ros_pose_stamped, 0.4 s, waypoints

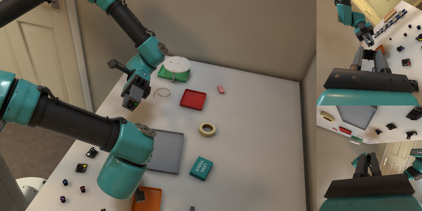R 690 -156 149, -1 83 -55, -86 -29 -42, 12. L 658 -8 183, 0 -100 0, -52 0 -85, 31. Camera 789 -651 765, -6 74 -67, 99 10 3
right_pose: {position: {x: 0.6895, y: -0.1556, z: 0.1485}, orientation: {x: -0.766, y: 0.435, z: 0.239, w: 0.408}}
right_gripper: {position: 0.0125}
left_pose: {position: {x: 0.6584, y: -0.0082, z: 0.1825}, orientation: {x: 0.191, y: -0.680, z: 0.681, w: 0.193}}
left_gripper: {position: 0.0309}

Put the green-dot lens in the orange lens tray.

right_pose: {position: {x: 0.7222, y: -0.2182, z: 0.1104}, orientation: {x: -0.855, y: 0.492, z: 0.082, w: 0.141}}
right_gripper: {position: 0.0000}
left_pose: {position: {x: 0.6585, y: -0.0083, z: 0.1825}, orientation: {x: 0.191, y: -0.680, z: 0.681, w: 0.193}}
left_gripper: {position: 0.0000}
